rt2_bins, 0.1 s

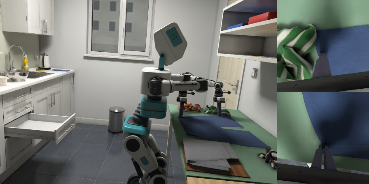R 264 131 815, 1 -4 -100, 11 -99 5, 8. L 608 278 816, 15 -3 -99, 15 -99 5, 0. Base. Camera 67 -1628 1353, -9 97 -20, 99 11 7

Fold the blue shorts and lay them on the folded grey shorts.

0 128 127 128 128 128 128 247 128 128 129 128 128 128 255 128 128 128
